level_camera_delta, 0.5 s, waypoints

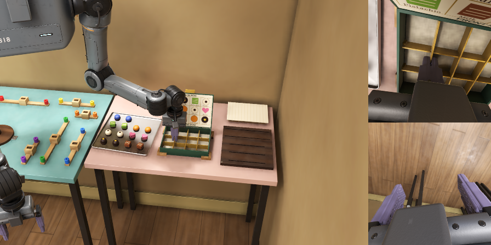R -481 1010 749, 0 100 0, -96 0 -29, 94. L -36 1096 1288, 0 100 0, 99 0 -13, 1. Base. Camera 1131, 0 62 78, 100 0 0

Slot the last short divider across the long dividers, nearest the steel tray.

R500500500 L500509500500500500514 B500500500
